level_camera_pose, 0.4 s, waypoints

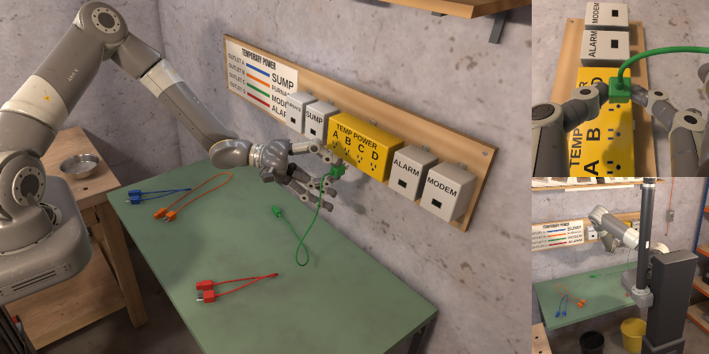R 157 534 811, 96 4 -29, -3 100 2, 19, tips 0 -23 175, 30 93 177, 0 19 178, -30 94 177. Camera 887, 0 57 83, 100 1 0
R539634453596504471497600502019t500500500i500500500m500500500r500500500

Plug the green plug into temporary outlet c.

R543632455596502473498600502003t500514496i500500499m500479492
